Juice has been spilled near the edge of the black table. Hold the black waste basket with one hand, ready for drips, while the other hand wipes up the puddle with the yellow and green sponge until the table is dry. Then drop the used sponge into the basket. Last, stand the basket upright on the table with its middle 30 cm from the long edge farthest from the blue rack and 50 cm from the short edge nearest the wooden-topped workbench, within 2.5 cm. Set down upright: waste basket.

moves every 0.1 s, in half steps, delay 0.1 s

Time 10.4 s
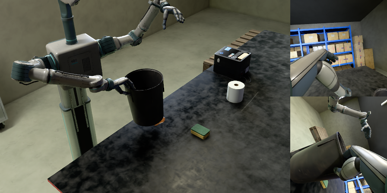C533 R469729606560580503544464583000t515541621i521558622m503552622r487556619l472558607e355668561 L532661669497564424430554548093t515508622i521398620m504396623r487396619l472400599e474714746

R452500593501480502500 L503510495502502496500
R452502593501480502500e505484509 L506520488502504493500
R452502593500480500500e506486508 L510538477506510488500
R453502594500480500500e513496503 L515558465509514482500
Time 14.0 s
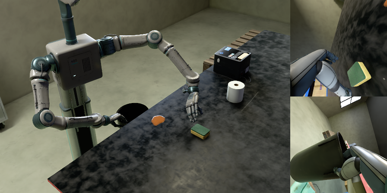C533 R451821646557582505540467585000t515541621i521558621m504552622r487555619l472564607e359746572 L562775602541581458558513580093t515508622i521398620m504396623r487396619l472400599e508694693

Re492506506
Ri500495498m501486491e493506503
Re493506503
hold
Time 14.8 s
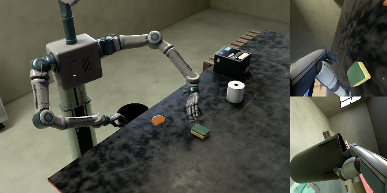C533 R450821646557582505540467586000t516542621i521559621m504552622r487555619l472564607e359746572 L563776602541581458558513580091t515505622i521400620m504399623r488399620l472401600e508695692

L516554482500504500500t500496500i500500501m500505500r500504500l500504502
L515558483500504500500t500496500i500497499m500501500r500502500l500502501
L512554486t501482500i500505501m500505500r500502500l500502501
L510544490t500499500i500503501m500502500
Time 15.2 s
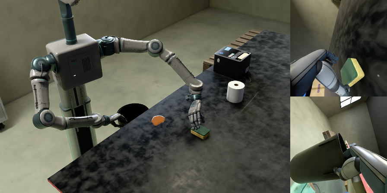C533 R451821646557582505540467585000t516542621i521559621m504552622r487555619l472564607e359746572 L566789598539581456561513578079t515496622i521401620m504403623r488404620l472405602e508706680

L507538492t500503500
L503528495i500502501
Ri499495499m501485490 L502518496
hold
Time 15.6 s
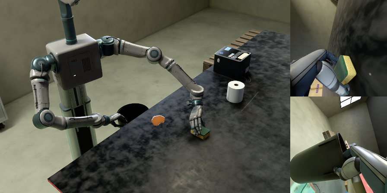C533 R451821646557582505540467585000t516542621i521559621m504552622r487555619l472564607e359746572 L567795597539581456561513578078t515498622i521405622m504405623r488404620l472405602e506712675

hold
hold
hold
Lt500494500i500506501m500506500r500506500l500505502
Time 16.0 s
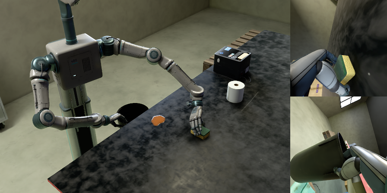C533 R451821646557582505540467585000t516541621i520559622m505552622r487555619l472564607e359746572 L567795596539581456561513578079t515499622i521406622m504405623r488404620l472405602e506713674

Lt500488500i500512501m500512500r500512500l501510504
Lm500512500
Lt500491500i500514500m500512500r500511500l500509503
Lt500493500i500513500m500512500r500511500l500511502
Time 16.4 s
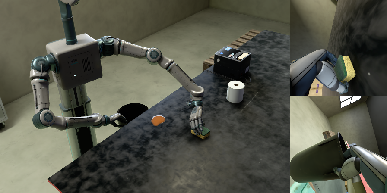C533 R451821646557582505540467585000t516541621i520559622m505552622r487555619l472564607e359746572 L567795596539581456561513578060t515491622i521417623m504415623r488415620l473415605e506713674

Lm500512500r500512500l500511502
Lt500504500i500505500m500506500r500505500l500504501
Li500505500m500506500r500504500l500504501
Lt501482497i500509499m500506498r500505500l500505500
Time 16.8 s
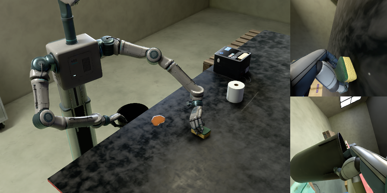C533 R451821646557582505540467585000t516541621i520559622m505552622r487555619l472564607e359746572 L567795596539581456561513578054t515493623i521425623m504424624r488426620l472424607e506713674

Lt502463492i499518497m500510497
Lt504452485i499524494m500513495
Li499523494m500513496r500503500l500502500
Lt503468487i500522494m501514497r500506500l500505500
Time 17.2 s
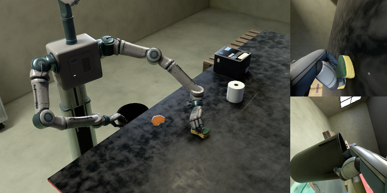C533 R451821646557582505540467585000t516541621i520559622m505552622r487555619l472564607e359746572 L567795596539581456561513578022t516469619i520434622m504431622r488432620l473430608e506713675

Lt502479492i500519496r500507500l500507500
Lt501486495i500515497m500510498r500507500l500507500
Lt500490498i499512498m500509499r500506500l500506500
R501498502 Lt500493499i499511498m500508499r500505500l500505500
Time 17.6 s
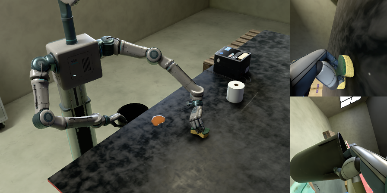C533 R450821646557582505540467586000t516541621i520559622m505552622r487555619l472564607e359746572 L567795596539581456561513578021t516470620i521435623m504434622r488439620l472437608e506713675

Lt500494499i500509498m500507499r500504500l500504500
Lt500493499r500503500l500504500
L500496503t500493499i500506499m500506499
Rt501530483i501495499m500485491r502491496 L497488505t500493499m500505499
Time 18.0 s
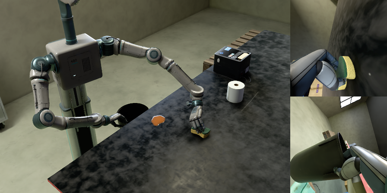C533 R451821646557582505540467585000t516541621i520559622m505552622r487555619l472564607e359746572 L567795597539581456561513578028t515479623i521437623m504436624r488444620l472443608e506712675

L486478511t500493499i500505499
L472472520500498500500
L452478536500494500500t500491498i500504499
L432490550500494500500t500491498
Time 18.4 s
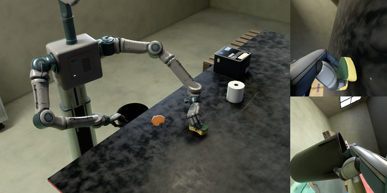C533 R451821646557582505540467585000t516541621i521560622m505552622r488555619l472564607e359746572 L561790601540581457559513580032t515483623i521436623m503436624r488445620l472443607e508703687

L420496557500492500500
L414500559500492500500m501504499
L415502558498492501500
L415502558500492503500
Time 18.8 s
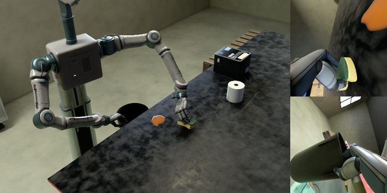C533 R451821646557582505540467586000t516541621i521560622m505552622r488555619l472564607e359746572 L546790613544581460554512583034t515485623i521436623m504436624r488445620l472443607e506699705

L425502550501494502500t500490499
L436500539500496503500
L438502537500494503500
L432502547500494500500
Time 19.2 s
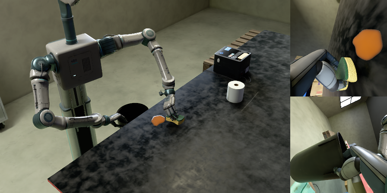C533 R451821646557582505540467585000t516541621i521560622m505552622r488555619l472564607e359746572 L528790624545581462548513586035t515486623i521436623m504436624r488445620l472443607e494706729

L425502557502492499500
L421500561502492499500
L420500560500492500500
L429504552500492500500
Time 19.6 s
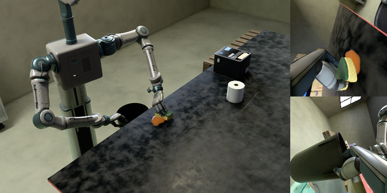C533 R451821646557582505540467586000t516541621i521559622m505552622r488555619l472564607e359746572 L512790637547581465543513589035t515486623i521436623m504436624r488445620l472443607e482703742

L440512543500494500500
L460524530
L478530515
L488526507
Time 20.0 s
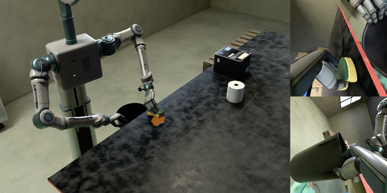C533 R451821646557582505540467585000t516541621i521560622m505552622r488555619l472564607e359746572 L502793644549581467540513591035t515486623i521436623m504436624r488445620l472443607e475704747

L494518505
hold
Li500504499
hold
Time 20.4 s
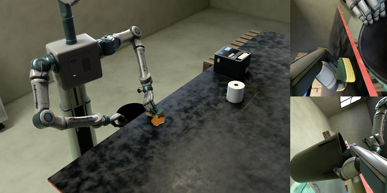C533 R451821646557582505540467585000t516541621i521559622m505552622r488555619l472564607e359746572 L501796644549581466541513590035t512486623i521436623m504435624r488445620l472443607e473708748

L498506501
hold
hold
L504504499
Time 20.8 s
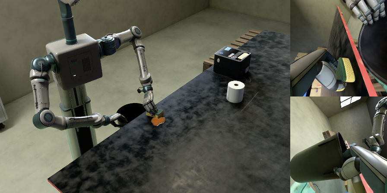C533 R451821646557582505540467585000t516541621i521560622m505552622r488555619l472564607e359746572 L501796644549581466541513590035t512486623i521435623m504435624r488445620l472443607e473708748

L509502495
L519502485
L528502475
R502498499503500500500 L536502468
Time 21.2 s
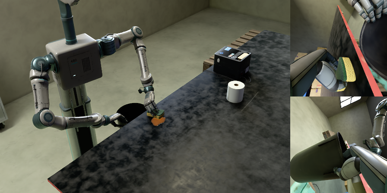C533 R451821646557582505540467586000t516541621i521559622m505552622r488555619l472564607e359746572 L505796641548581466541513590035t514486623i521436623m504435624r488445620l472443607e477707745

L539502466
Rt502530482 L541502465
L539502466
L538504464
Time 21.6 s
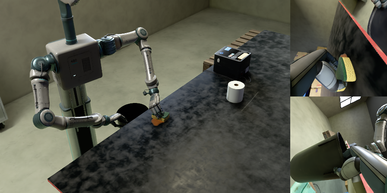C533 R451821646556582505540467585000t516541621i521560622m505552622r488555619l472564607e359746572 L512796635548581466541513590036t514486623i521436623m504435624r488445620l472443607e484707740

L537504463
L528502465
L517502463
L498502463
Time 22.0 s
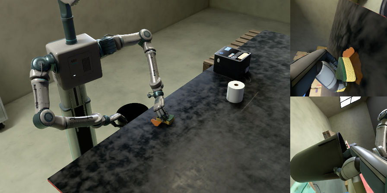C533 R451821646556582505540467585000t516541621i521560622m505552622r488555619l472564607e359746572 L518796627548581467541513590036t514486623i521436623m504435624r488445620l472443607e491708733

L481502461
L471502461e547456434
L468500464e545450425
L466500474
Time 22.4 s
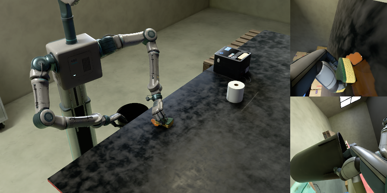C533 R451821646556582505540467585000t516541621i521560622m505552622r488555619l472564607e359746572 L514796619549581467540513591036t513487623i521436623m504435624r488445620l472443607e499702722

L464502488
L462502507
L462502523
Re493508503 L459502533e487504531
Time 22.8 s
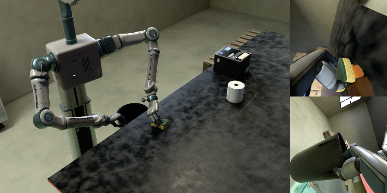C533 R451821646556582505540467585000t516541621i521560622m505552622r488555619l472564607e359746572 L506796619549581467540513591036t513487623i521436623m504435624r488445620l472443607e502698716

Re491506502 L459502535e491492518
L461502534e497480500
Rt502530483m500484490 L464504534e502474490
L463504537e502474490
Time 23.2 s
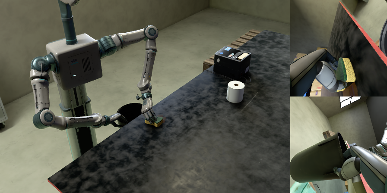C533 R451821646556582505540467585000t516541621i521560622m505552622r488555619l472564607e359746572 L499796625549581466540513590036t513487623i521436623m504435624r488445620l472443607e501695718

L463502537
L465498536
L466494535501502502500
L471482531501506502500
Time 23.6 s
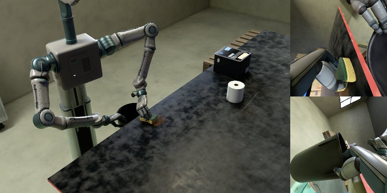C533 R451821646556582505540467585000t516541621i521560622m504552621r488554619l472564607e359746572 L491795633548581466541513590036t513487623i521436623m504435624r488445620l472443607e501689716

L474470531503508503500
R498496501 L471472541504512505500
L468480556504518505500
L464490570504522505500e493450459
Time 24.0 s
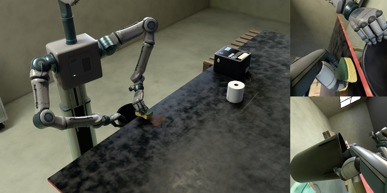C533 R451821646556582505540467585000t516541621i521560622m504552621r488554619l472564607e359746572 L484790641544583464547513587036t514486623i521436623m504435624r488445620l472443607e501677710

L461500575503524507500
L461508575505524509500
L467514570505524506500
L475526561505524506500
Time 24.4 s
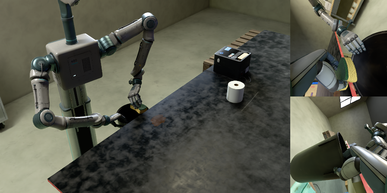C533 R451821646556582505540467585000t516541621i521560622m504552621r488554619l472564607e359746572 L475790657533586460561513578036t514486623i521436623m504436624r488445620l472443607e500669703

L485536551505522506500
L492532532504516505500
L497522518503510503500
L499510508501506502500
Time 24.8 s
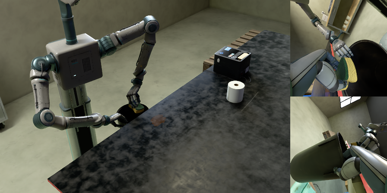C533 R451821646556582505540467585000t516541621i521560622m504552621r488554619l472564607e359746572 L472797667523588458572514568036t514486623i521436623m504436624r488445620l472443607e502675702

hold
L500500500
hold
Lm500504499l500499500
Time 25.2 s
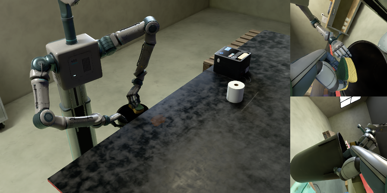C533 R451821646556582505540467585000t516541621i521560622m504552621r488554619l472564607e359746572 L472797667522588458572514568036t514486623i521436623m504436624r488445620l472443607e503675702

Lt501494500i500496501m499496500r499491502l499492501
Lt501505500i500482501m499481500r499476502l498475499
Lt500513499i500474499m500477499r500464500l499468496
Lt500512499i500477498m501482499l500476496
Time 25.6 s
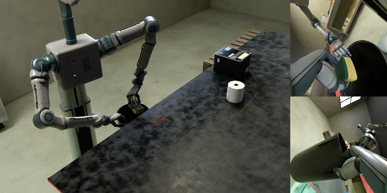C533 R451821646556582505540467585000t516541621i521560622m504552621r488554619l472564607e359746572 L472798667522588458572514568052t515490623i521423624m503423625r487429622l471428608e503675702

Lt500509498i500484497m501484497l502489497
Lt500502499i500495499m500492498r500494498l501493497
Lm500496499r500497499
Lt500498500
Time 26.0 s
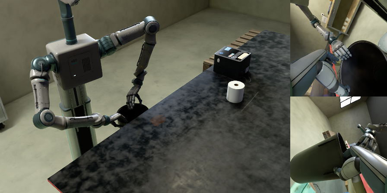C533 R451821646556582505540467585000t516541621i521560622m504552622r488555619l472564607e359746572 L472797667522588458572514568080t515500622i521405622m504405622r487407620l472409603e503675702

Li500501500
Lm500501500l500501501
hold
Ll500501500
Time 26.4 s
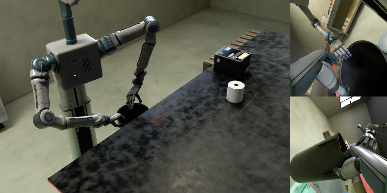C533 R451821646556582505540467585000t516541621i521560622m504552621r488554619l472564607e359746572 L472797667522588458572514568077t515498622i521406622m504406623r487406619l472407603e503675702

Ll500499500
L506496501500502497500
L514492502502504493500
L528484503506508488500
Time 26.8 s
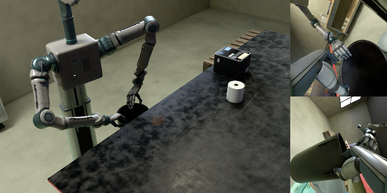C533 R451821646556582505540467585000t516541621i521560622m504552621r488554619l472564607e359746572 L473797667523588458573513567077t515498622i521406622m504406623r487406619l472407603e503675702

L541478506509514482500
R494498505 L550472508511516478500
R489496512 L559466509513516474500e472440466
R481492521500498500500 L564464513513516472500e468440467
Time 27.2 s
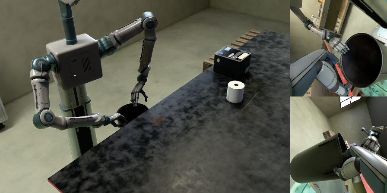C533 R450821646556582505540467585000t516541621i521560622m504552621r488554619l472564607e359746572 L483792669531587462580497559077t515498622i521406622m504406623r487406619l472407603e500665695

R474486526498498501500 L565468517513514472500e468450467
R476472527498498501500 L569470522514512473500e469458468
R481454521500496503500 L571472528517510473500e472464471
R490434510501492502500 L573476536518510475500e476472473
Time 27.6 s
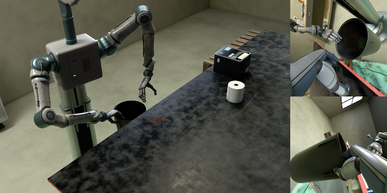C533 R444815652554584504539470587000t516541621i521560622m504552621r488554619l472564607e364739568 L500784674547582468583471548077t515498622i521406622m504406623r487406619l472407603e491652686

R500420503502490499500 L575476539518508475500e478478476
R506410498502490499500 L578476543520508474500e481482479
R509404495502490499500 L581476543520508474500e486488483
R511396494502490499500 L583476546521506475500e490492485
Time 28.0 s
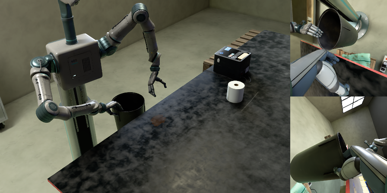C533 R444799652553584507534471589000t516541621i521560622m504552621r488554619l472564607e371727562 L515779683559577475579452538077t515498622i521406622m504406623r487406619l472407603e488649682

R511394491503490497500 L583476546520504477500
R511394491503488497500 L582476544520504477500
R509394492502490499500 L580476546520504477500
R507394492502492499500 L574478541518504481500
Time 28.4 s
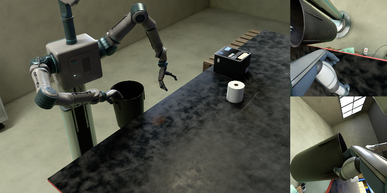C533 R447773650552584512526471592000t516541621i521560622m504552621r488554619l472564607e376697558 L537772695573567485569432525077t515498622i521406622m504406623r487406619l472407603e487648678

R504394492502494499500 L562482535515502483500
R502392490502494499500 L544486526510502487500
R501394492503494497500 L525490516507502492500
R501396489503496497500 L511496507
